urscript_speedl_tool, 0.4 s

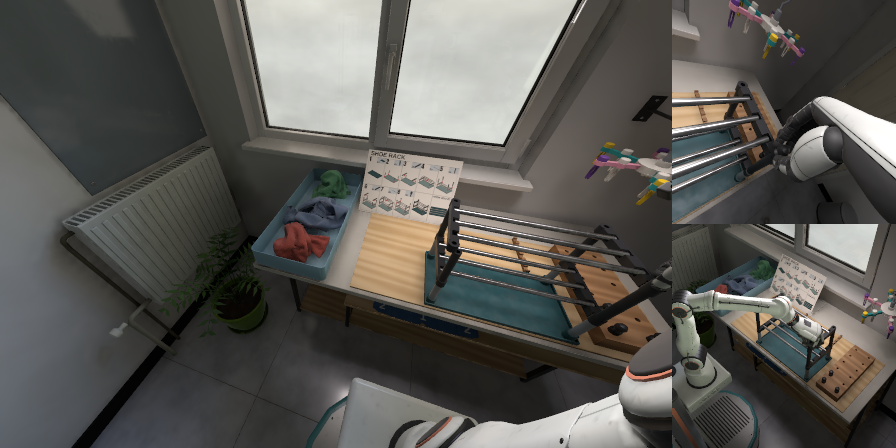R 704 409 270, 4 100 1, 94 -5 35, 11, tips 21 50 176, 34 82 178, 8 83 178, -14 61 79, -31 59 72. Base. Camera 730, 0 68 74, 100 0 0

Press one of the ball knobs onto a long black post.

speedl(in_tool([-0.001, 0.002, -0.002, 0.00, 0.00, 0.00]), a=5)
rq_move(230)
set_thumb([-0.006, -0.070, 0.025])
set_index([0.008, 0.039, 0.013])
set_middle([0.002, 0.038, 0.016])
set_ring([0.000, 0.000, 0.000])
set_little([0.000, 0.000, 0.000])
set_base([0.000, 0.000, 0.000])
